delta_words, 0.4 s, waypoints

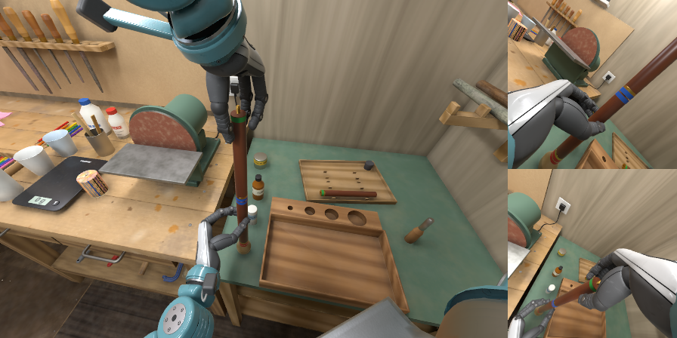R -23 170 272, -2 100 0, 51 1 86, 33, tips 15 22 125, 22 70 126, 4 70 125. L -34 416 269, 74 8 67, 67 0 -74, 19, tips 15 -27 124, 21 -61 126, 5 -62 125. Base. Head -22 44. Camera 600, 0 69 72, 100 0 0

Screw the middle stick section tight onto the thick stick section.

R left 1 up 1 tipaway 1 ccw 54 open 1t500500500i500501500m500502500 L down 2 away 1 tipaway 0 close 15t500460482i499529485m500513494 B500500500
